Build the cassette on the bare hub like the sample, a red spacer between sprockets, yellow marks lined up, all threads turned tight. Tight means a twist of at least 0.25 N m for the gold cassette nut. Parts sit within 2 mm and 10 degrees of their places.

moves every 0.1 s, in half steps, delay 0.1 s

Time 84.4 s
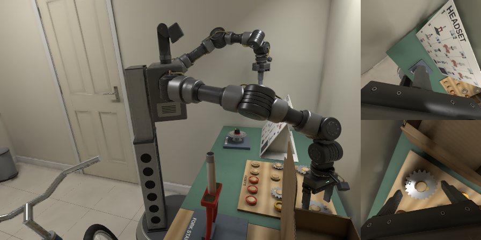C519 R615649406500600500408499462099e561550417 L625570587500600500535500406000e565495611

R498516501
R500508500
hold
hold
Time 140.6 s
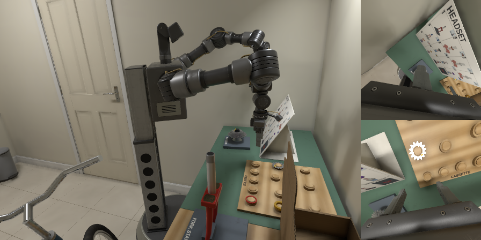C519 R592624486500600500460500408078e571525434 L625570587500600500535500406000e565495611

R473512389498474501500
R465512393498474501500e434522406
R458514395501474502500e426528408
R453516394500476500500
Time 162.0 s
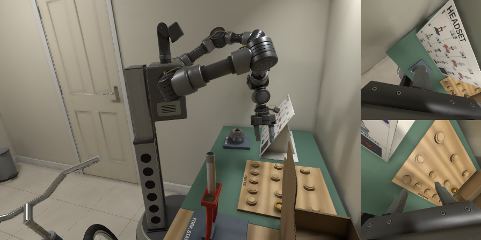C519 R597619481504596472555475420070e578515456 L625570587500600500535500406000e565494611

R500508423488464509500
R498510422486464510500
R496510424487466512500
R494512423489466511500
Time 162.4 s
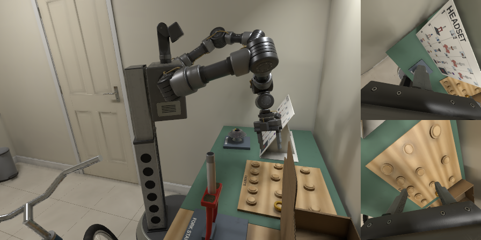C519 R597621464506594465575473439070e575515448 L625570587500600500535500406000e565494611

R490514424489468511500
R488516424489468511500
R486518425489470513500
R484520426489470513500e484526457
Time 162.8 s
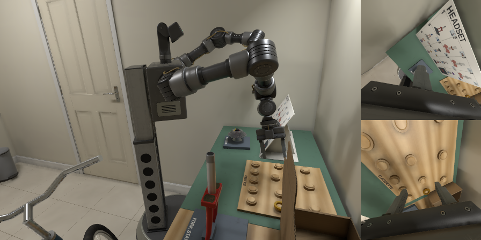C519 R595624449506591459589476460070e573517440 L625570587500600500535500406000e565494611

R483524428489472511500e479534445
R481526428490474511500e478538448
R480530431490476511500e480532456
R478532431490476511500e482532463
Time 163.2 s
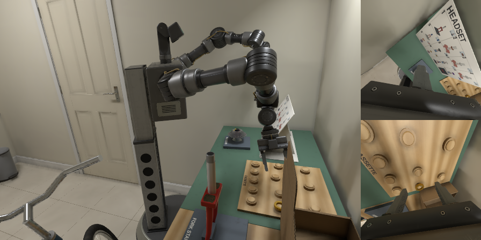C519 R592629434507589454596482480070e569523430 L625570587500600500535500406000e565495611

R477534438490478511500e479540460
R478536442490478511500e477544459
R482536449490480511500e481542468
R486534462492480510500e486536477
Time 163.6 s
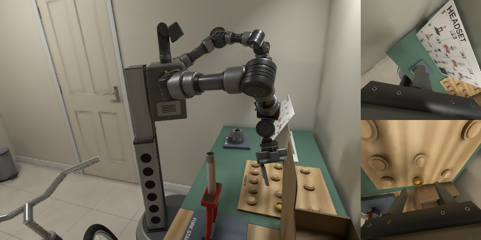C519 R587637420508586449599490498070e563533420 L625570587500600500535500406000e565494611

R491528473492482510500e490532484
R493520481492482510500
R494514487494484510500
R495510491496488507500
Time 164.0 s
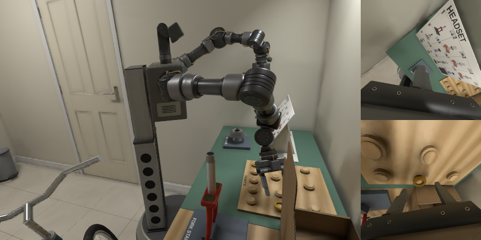C519 R585642415508584446599498512070e562538418 L625570587500600500535500406000e565495611

R497506495497494505500
hold
R500500500
hold
hold
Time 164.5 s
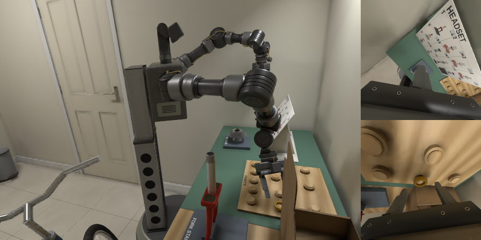C519 R585643415508583445599500514070e563538419 L625570587500600500535500406000e565495611

hold
R501516489500500500488e493520489
R503530481e487534483
R502534477e485534483
R501526481499498498500
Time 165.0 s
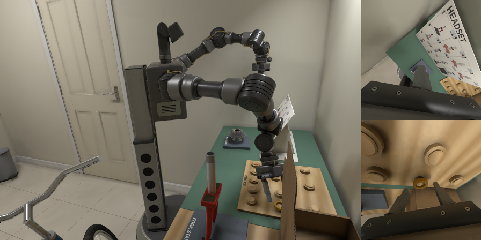C519 R585647412508583445599500514058e561542417 L625570587500600500535500406000e565495611

R503518487
R500512494e492516494
R501506498
hold
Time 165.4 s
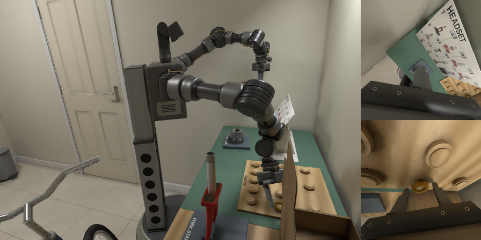C519 R586650410509583445599499515058e559546415 L625570587500600500535500406000e566494612

hold
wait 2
R498498501501500502473
hold
R500500500500500500500
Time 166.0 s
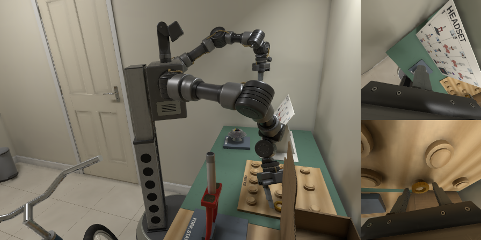C519 R586650410509583445599500515058e559547415 L625570587500600500535500406000e566494612

hold
hold
hold
R500496500
R500488500
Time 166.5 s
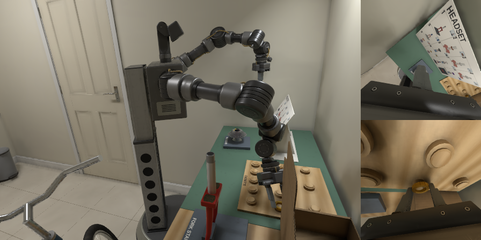C519 R586650410509583445599500515042e559547415 L625570587500600500535500406000e566494612

R501478504
R504474514
R507470527
R513468542
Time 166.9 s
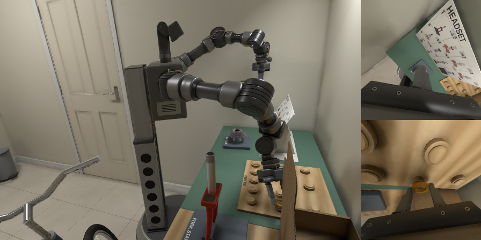C519 R586647411509583445599500515042e559544414 L625570587500600500535500406000e566494612

R516466554500504500500
R516464562504508499500e534474541
R514460567505512497500e535460547
R512456567507516496500e531450546
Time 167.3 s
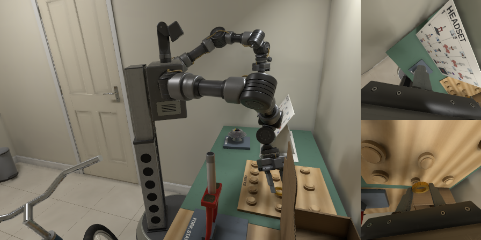C519 R589639423508584446599498512042e566538423 L625570587500600500535500406000e565494611

R512454567509520495500e530446552
R511458565509522495500e522450544
R514458567509522495500e520460542
R514460569510522497500e518458545
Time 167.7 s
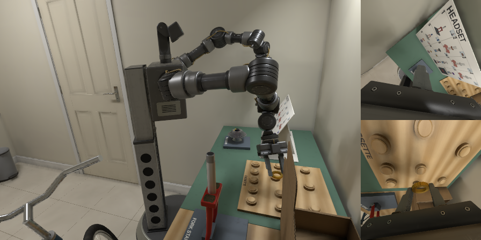C519 R591631434504586450600495500042e570530430 L625570587500600500535500406000e565494611

R515462571510524497500e516454545
R513464571509526495500e514458544
R511464572509526495500e513458548
R509466572510528497500e510460547
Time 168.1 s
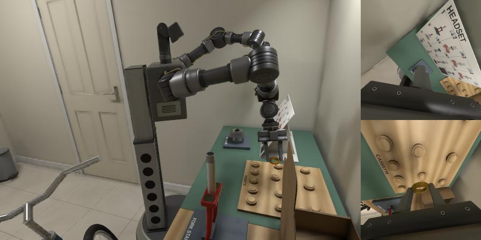C519 R594622451498590456598492480042e574520443 L625570587500600500535500406000e565494611

R507468575512530497500
R506470575512532497500
R504470576510532497500
R500472577508534500500e507476542
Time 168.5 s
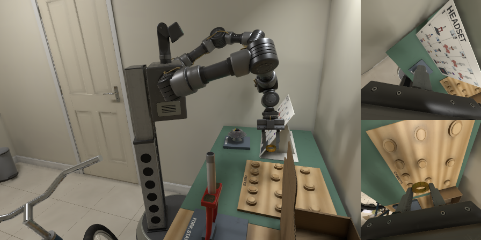C519 R596616466491593464591493459042e576515450 L625570587500600500535500406000e565495611

R496474580508534500500e506472546
R492476581508536500500e504480540
R490482579509536502500
R490486579509538502500
